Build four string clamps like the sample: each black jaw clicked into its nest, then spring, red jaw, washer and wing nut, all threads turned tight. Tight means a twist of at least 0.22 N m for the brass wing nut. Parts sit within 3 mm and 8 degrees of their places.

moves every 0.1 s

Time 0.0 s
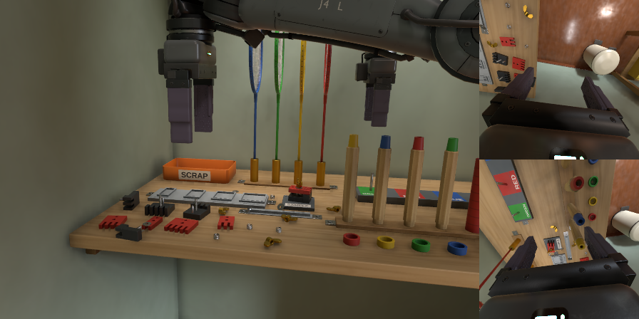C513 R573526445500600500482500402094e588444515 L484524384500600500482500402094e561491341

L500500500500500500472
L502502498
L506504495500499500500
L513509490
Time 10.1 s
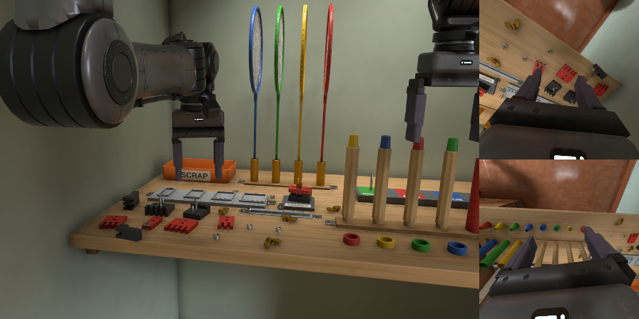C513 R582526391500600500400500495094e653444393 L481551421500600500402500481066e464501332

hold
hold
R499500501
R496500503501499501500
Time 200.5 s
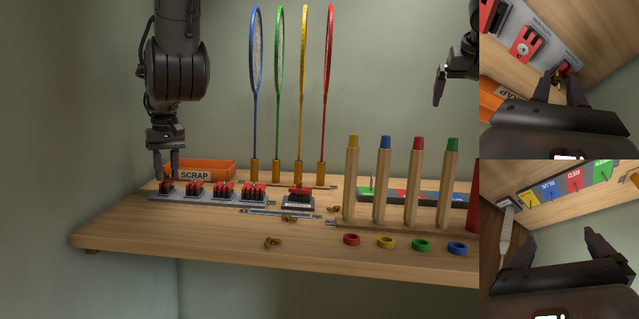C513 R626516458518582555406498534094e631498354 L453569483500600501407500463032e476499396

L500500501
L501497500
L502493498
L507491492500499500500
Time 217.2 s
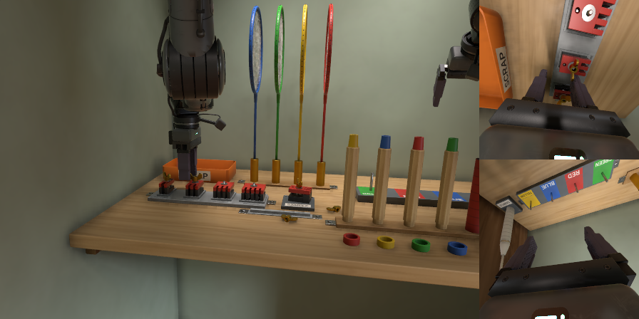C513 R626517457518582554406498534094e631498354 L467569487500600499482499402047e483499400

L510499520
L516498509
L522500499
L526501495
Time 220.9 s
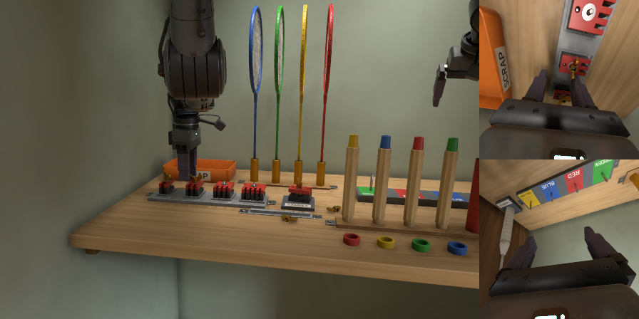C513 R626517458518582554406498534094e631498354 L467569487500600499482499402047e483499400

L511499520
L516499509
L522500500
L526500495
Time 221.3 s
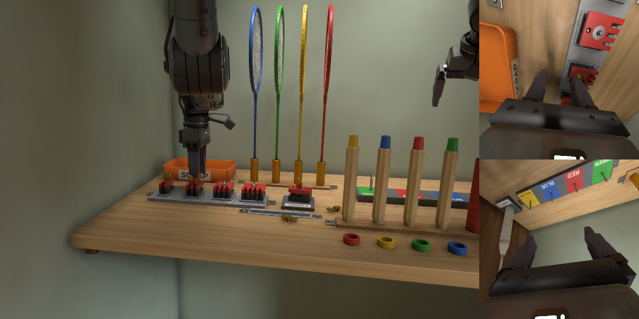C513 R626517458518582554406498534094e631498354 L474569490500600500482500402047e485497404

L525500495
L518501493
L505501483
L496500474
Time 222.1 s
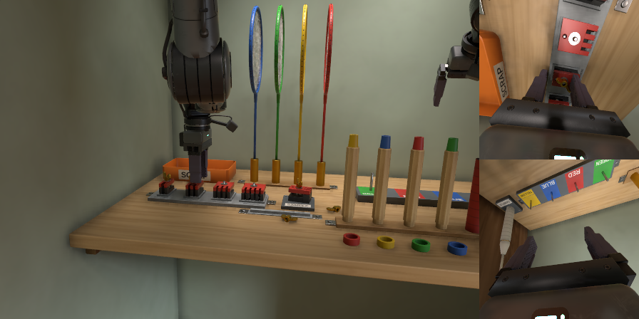C513 R626516458518582555406498534094e631498354 L473569482500600500482500402047e485500395

L475499506
L483499504
L500500496
L513500488
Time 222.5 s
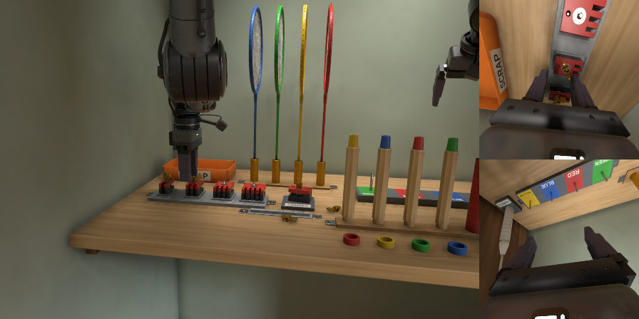C513 R626516458518582555406498534094e631498354 L469569482500600500482500402047e484500396

L514501488
L509501494
L505499500
hold
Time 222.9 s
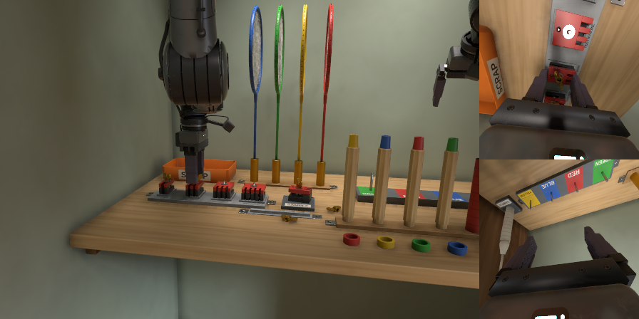C513 R626516458518582555406498534094e631498354 L472569480500600500482500402047e485500393

hold
L500501499500500500460
L500500500500500500460
L500500500500500500460
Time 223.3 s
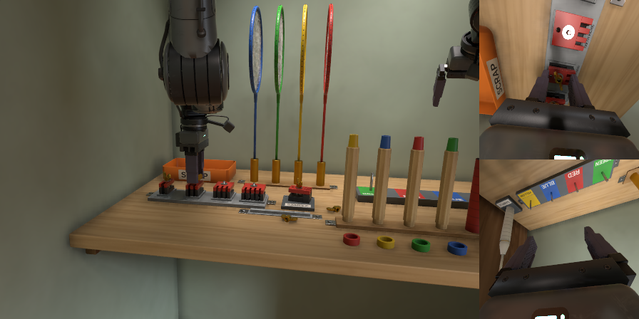C513 R626516458518582555406498534094e631498354 L472569479500600500482500402033e485500393

L500500500500500500460
hold
hold
hold
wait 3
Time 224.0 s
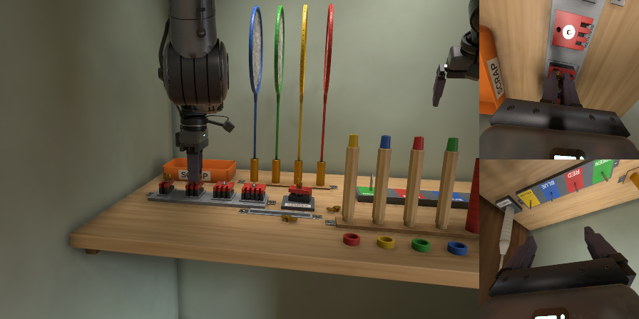C513 R626516458518582555406498534094e631498354 L472569479500600500482500402012e485500393

L500500500500511500500
L500500500500521500500
L500500500500524500500
L500500500500525500500
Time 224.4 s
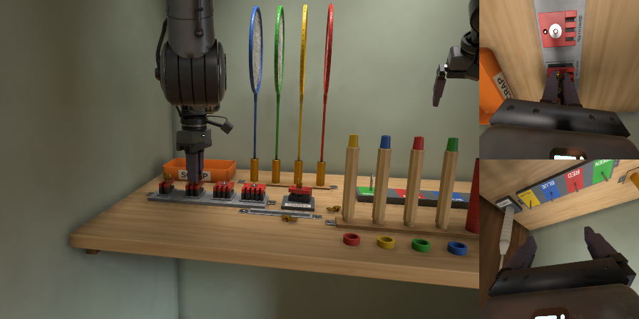C513 R626516458518582555406498534094e631498354 L472569479500600500458500409012e484501392

L500500500500525500500
L500500500500525500500
L500500500500525500500
L500500500500526500500
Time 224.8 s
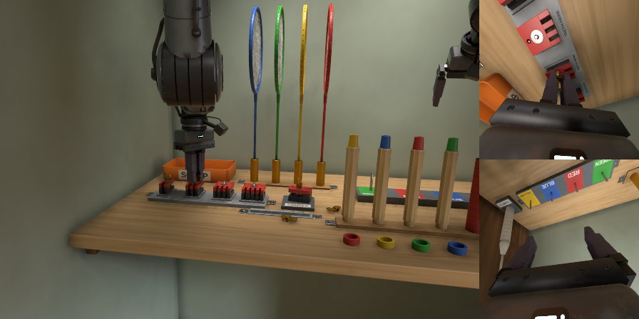C513 R626516458518582555406498534094e631498354 L472569479500600500424500434013e483501391

L500500500500526500500
L500500500500525500500
L500500500500519500500
L500500500500513500500
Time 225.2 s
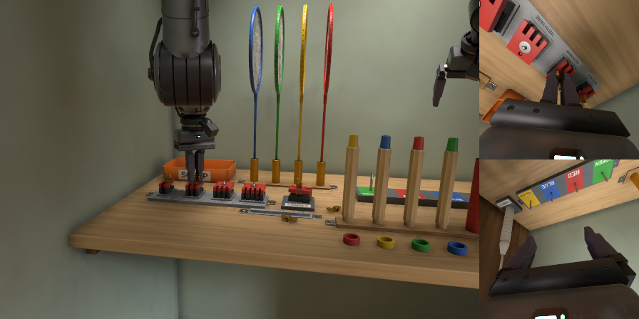C513 R626516458518582555406498534094e631498354 L472569479500600500409500459012e482501390

L500500500500510500500
L500500500500510500500
L500500500500499500500
hold
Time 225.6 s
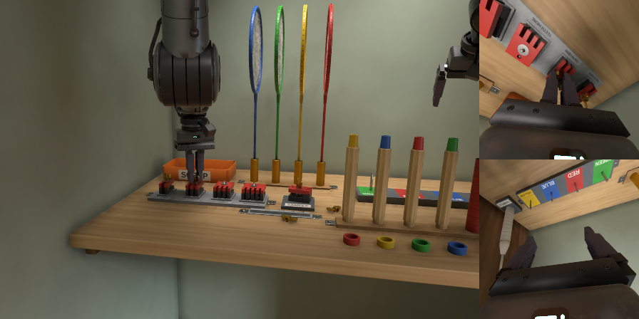C513 R626516458518582555406498534094e631498354 L472569479500600500406500466012e481501390

hold
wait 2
L500500500500499500519
hold
hold
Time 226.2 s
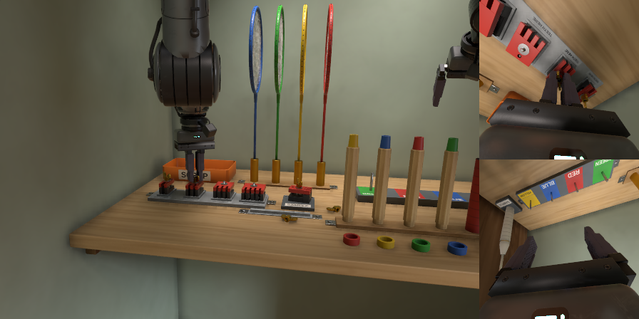C513 R626516458518582555406498534094e631498354 L472569479500600500407500464021e481501390

hold
hold
hold
L500499500
L500494500
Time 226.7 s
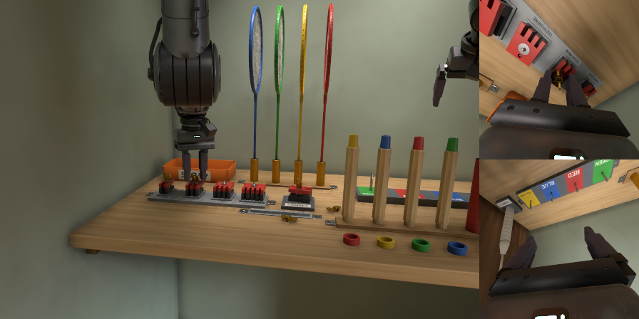C513 R626516458518582555406498534094e631498354 L472568479500600500407500463032e481501390

L500488500500501500500
L503482498500506500500
L507481495500514500516
L513486492500524500500
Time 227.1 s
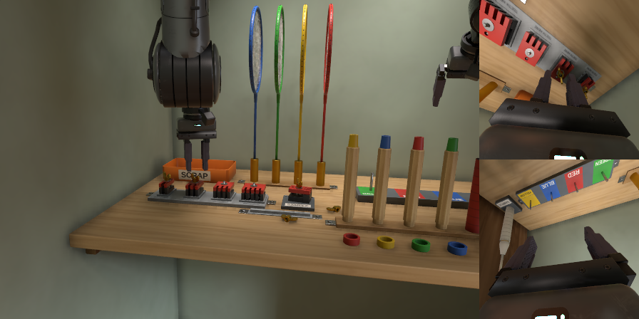C513 R626516458518582555406498534094e631498354 L474561478500600500402500479032e482501388

L517493489500533500500
L520500487499540500500
L522504486499544500500
L523505486500546500500
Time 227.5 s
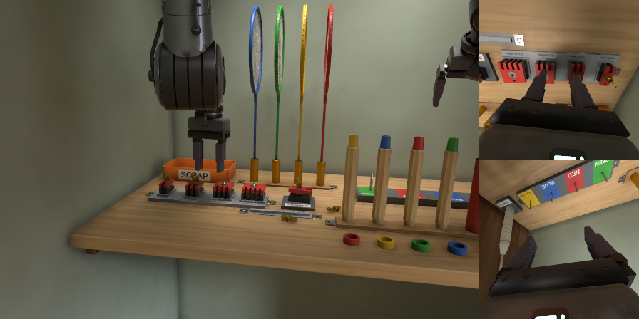C513 R626516458518582555406498534094e631498354 L484561472500600500409500541048e483502383

L523505485500546500500
L523505485500545500500
L523505486500545500500
L523505486500546500500
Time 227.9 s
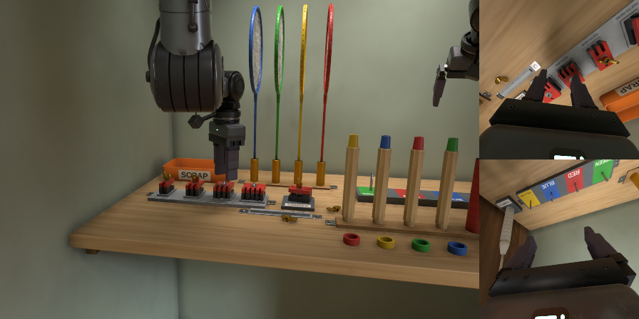C513 R626516458518582554406498534094e631498354 L494563466499600501458499591048e483502379

L522505486499546500500
L523505486499545500500
L523505486499545499500
L523505485499546499500
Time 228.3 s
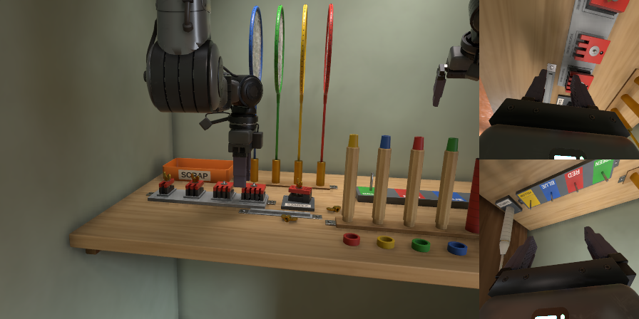C513 R626516458518582555406498534094e631498354 L504565459500600500527500596048e483502378

L524505486500546500500
L523505486500545500500
L522505486500545500500
L523505486499545499500
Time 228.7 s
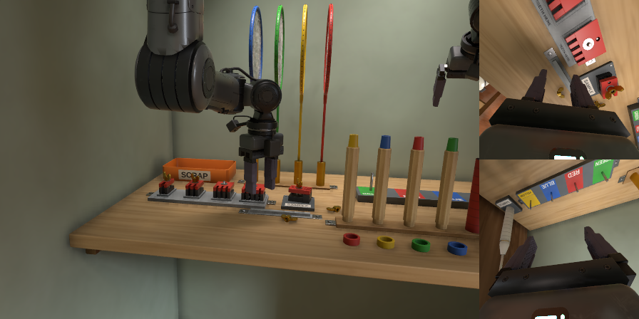C513 R626516458518582555406498534094e631498354 L515567452499600501584500555048e479502380

L522506486499545500500e494499509
L523505486500545500500e493499506
L522505485500545500500e493499506
L521505486499542499500e495498508
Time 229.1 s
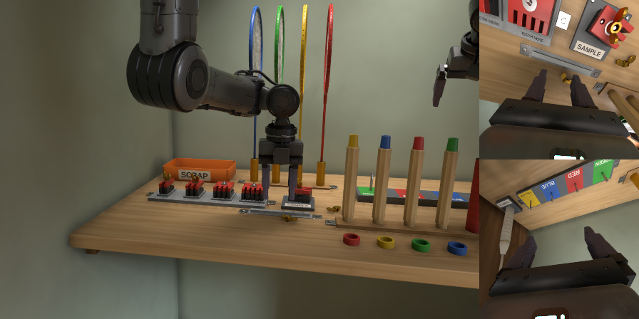C513 R626517458518582554406498534094e631498354 L525570446499600500599501488048e476502384

L519504489499536499500e495498513
L514503492500526500500e495498512
L507502495500517500500e498500505
L504501497500508500500e501500500
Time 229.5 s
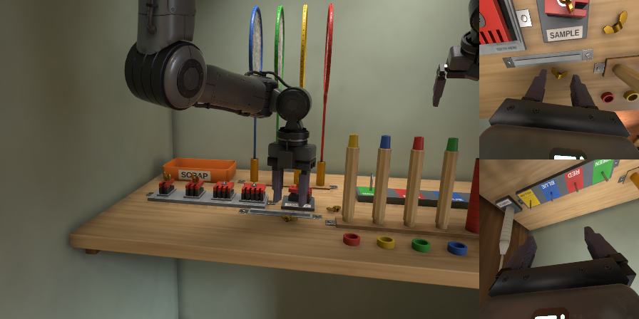C513 R626517458518582554406498534094e631498354 L530571443500600500589500453048e474501388

L502500499500502500500e501500499
hold
hold
L499503500
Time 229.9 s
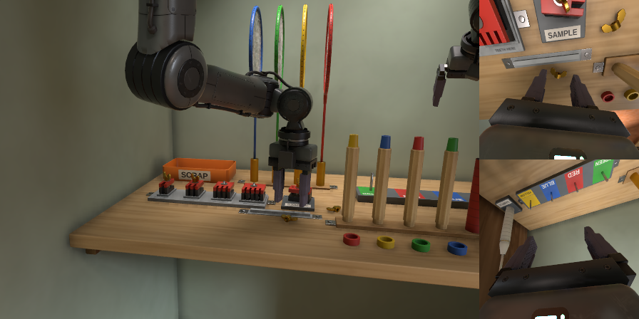C513 R626516458518582555406498534094e631498354 L530571443500600500588500453048e474501388

L500507500
L500512500500501500500
L500515500
L499515500500501499500
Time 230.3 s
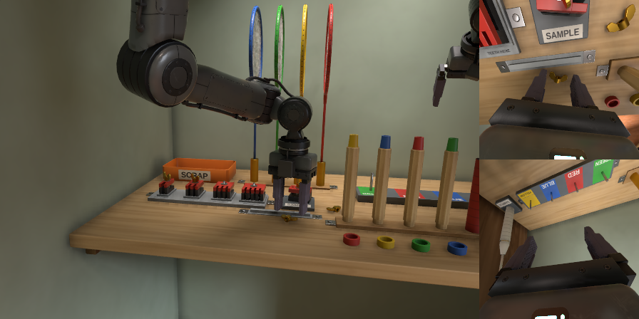C513 R626516458518582555406498534094e631498354 L530577443500600500588500452048e470500392

L499513500
L499509500
L500506500
hold
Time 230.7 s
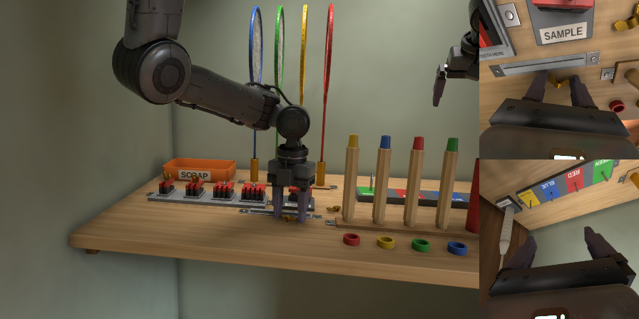C513 R626516458518582555406498534094e631498354 L530580443500600500588500452048e467499394

L500500500500500500460
L500500500500500500460
L501500500500500500460
L500500500500500500460
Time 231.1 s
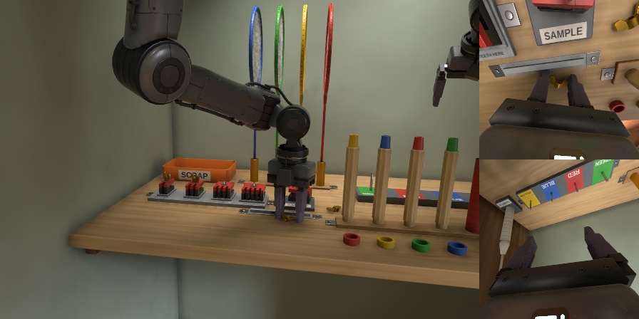C513 R626516458518582555406498534094e631498354 L530580443500600500588500452037e467499394

L500500500500500500490
L500500500500500500490
L500499500500500500490
L500494501500499499500
L500489501500499498500
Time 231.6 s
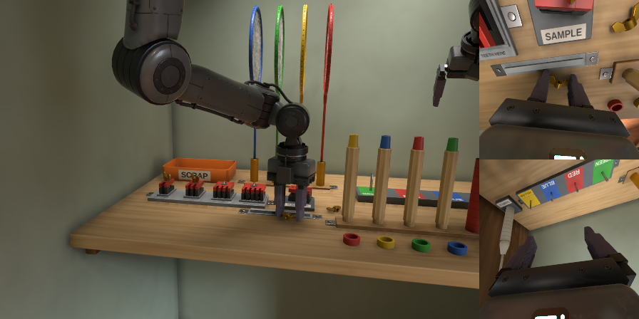C513 R626516458518582555406498534094e631498354 L530578443501600500588499452037e467499394

L496486503500497492500
L492484508501494485500e482499483
L485484514503491477500e466495476
L482485519508488470500e455490468
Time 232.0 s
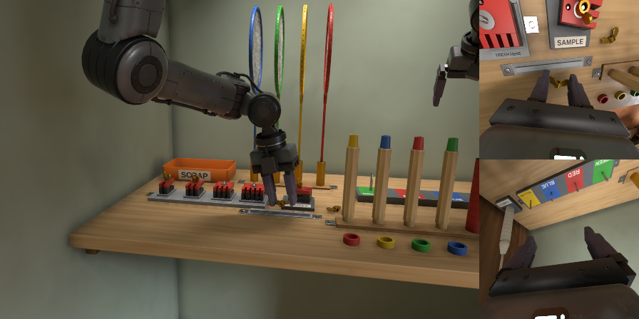C513 R626516458518582555406498534094e631498354 L527573446523597503590481460037e459498386

L479487524515486468500e456487456
L477487528522484469500e468487448
L474487530529483475500e484489445
L470487530535482483500e501493447
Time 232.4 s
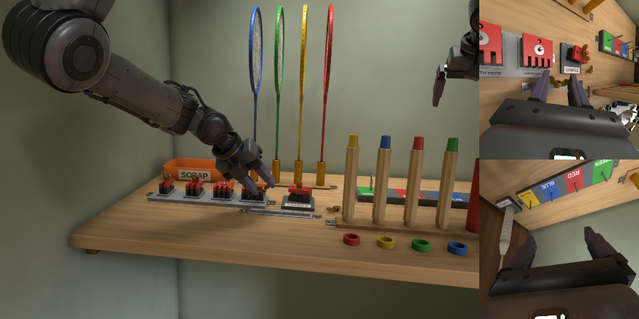C513 R626517458518582554406498534094e631498354 L515566460558568546582452468037e446493366

L468487529538481492500e516498454
L467487527539480499500e527503466
L468487525539480506500e533507480
L469489522537481512500
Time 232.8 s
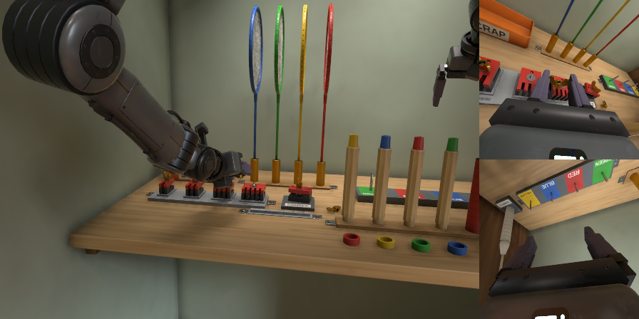C513 R626516458518582555406498534094e631498354 L500560471538528588591472469037e455494351

L474494518531484514500e526511509
L479499514525486514500e518511521
L485505509518490510500e514510524
L493510505510495506500e512508522
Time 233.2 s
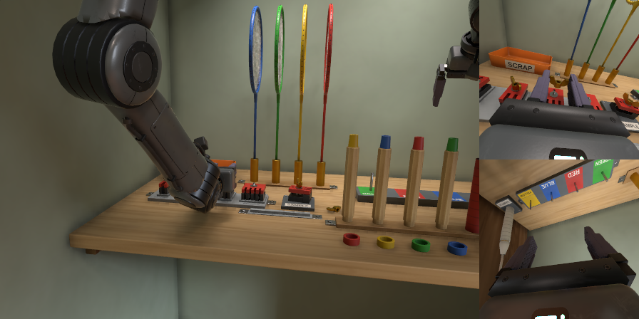C513 R626516458518582555406498534094e631498354 L492560477519501598598498481037e463498358

L498511502504498503500e508505515
L500508501501499501500e504502509
L500505500
hold
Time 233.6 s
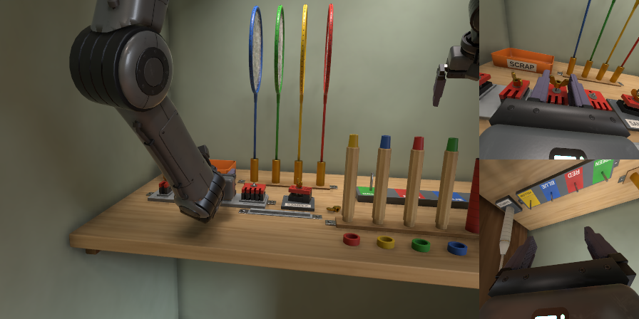C513 R626516458518582555406498534094e631498354 L492563477518499598598500482037e466499363

hold
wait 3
L500502500
L500504499
L500505500
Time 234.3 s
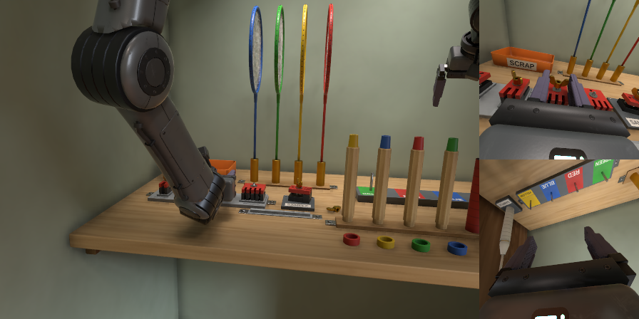C513 R626516458518582555406498534094e631498354 L492564477518499598598500482037e466500363

hold
hold
L500500500500500500500
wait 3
L500500500500500500510
L500500500500500500509
hold
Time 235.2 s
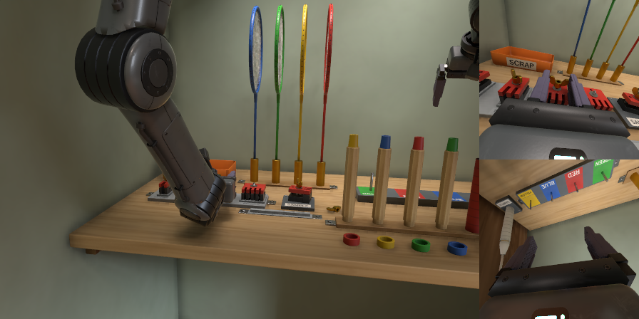C513 R626516458518582555406498534094e631498354 L492565477518499598598499482037e467500364

hold
hold
hold
hold
L500495500
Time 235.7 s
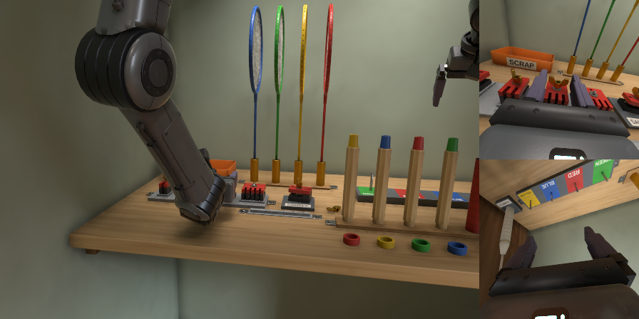C513 R626516458518582555406498534094e631498354 L492565477518499598598499482046e467500364

L499490500e488497496
Re501500500 L499482499498500498500e482494491
L499475500497499495500
L500477500493498487500
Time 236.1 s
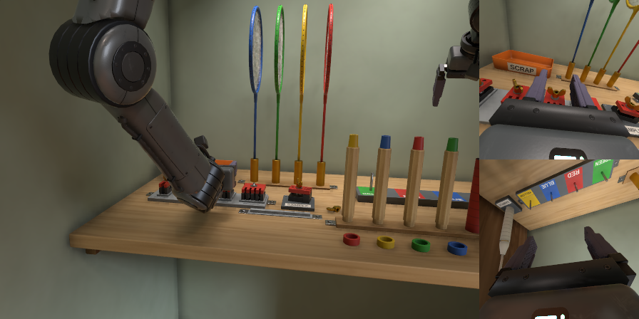C513 R626516458518582555406498534094e632497354 L491557477517501599598495483046e461497360

L500484501488497478500
L500492501484496470500
L500500501481495464500
L500504501480492461500
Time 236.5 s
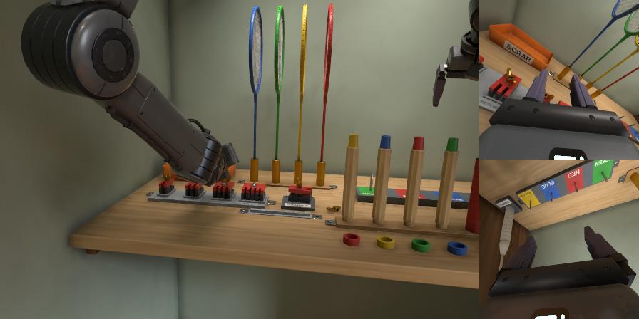C513 R626516458518582555406498534094e632497354 L491553477515517597587451495046e458495352

L500504501480490460500
L500504500480488461500e515501489
L500504500480485462500
L500505499480483463500
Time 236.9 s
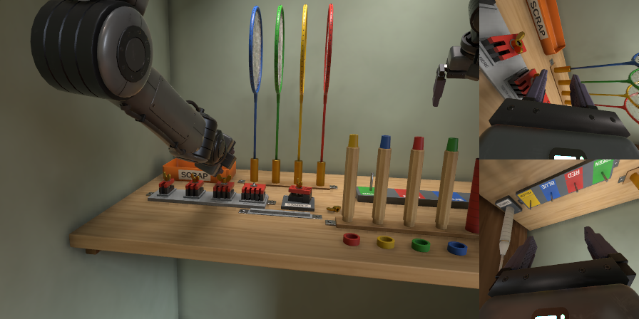C513 R626517458518582554406498534094e631498354 L491555477514538591542414530046e465495348

L500505500480481464500
L500504500480479465500
L500503500480476466500e530504502
L500504499480474468500
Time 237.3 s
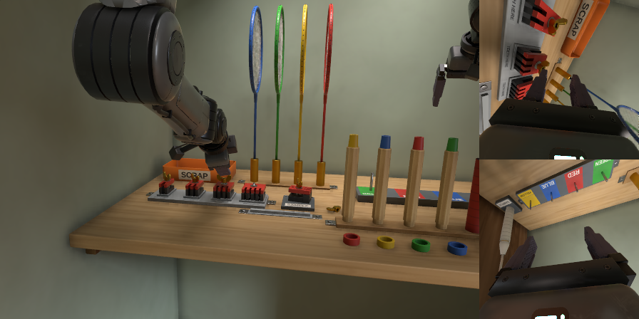C513 R626516458518582555406498534094e632497354 L491557477512558581479422559046e476497347

L501504499481473469500
L499504499481471471500
L499503499481469473500e531503515
L500503499482467475500e517504516
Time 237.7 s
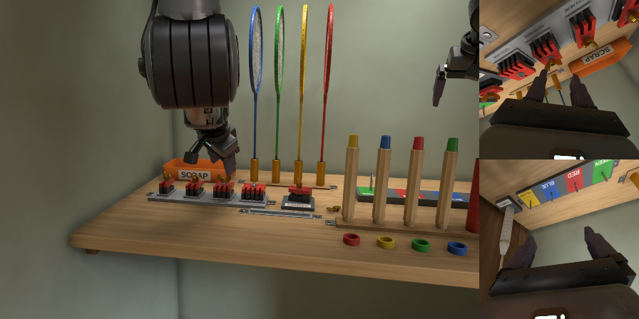C513 R626516458518582555406498534094e632497354 L491558477510575565425462554046e490498352

L500504499482465476500e506504517
L499503499482464478500e507504519
L499502499483463480500e510503521
L500503498483461483500
